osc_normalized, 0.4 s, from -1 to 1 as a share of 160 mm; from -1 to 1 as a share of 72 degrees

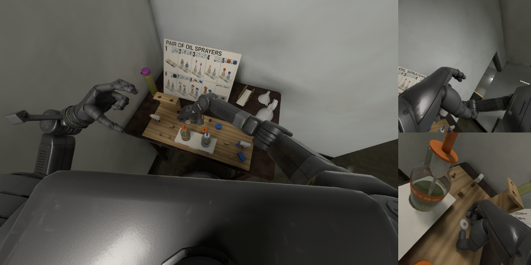R 448 97 751, 0 0 -100, 9 100 0, 21, tips 16 22 106, 17 72 107, 6 44 74, -9 40 66, -21 39 60. L 241 206 1153, -32 -95 -1, -82 28 -50, 87, tips 15 4 124, 23 -97 126, 7 -98 126, -10 -40 66, -21 -39 59. Base. Head 4 64. Camera 55 6 1427, 44 3 -90, 6 -100 0

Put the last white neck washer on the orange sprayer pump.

[0.000, 0.000, 0.000, 0.000, 0.000, 0.000, 0.72, 0.007, 0.032, 0.000, 0.007, -0.049, 0.000, 0.000, 0.000, 0.000, 0.000, 0.000, 0.000, 0.000, 0.000, 0.000, 0.000, 0.000, 0.000, 0.000, 0.000, 0.000, -0.80, 0.000, 0.000, 0.000, 0.000, 0.000, 0.000, 0.000, 0.000, 0.000, 0.000, 0.000, 0.000, 0.000, 0.000, 0.000, 0.000, 0.000, 0.000, 0.000, 0.000]
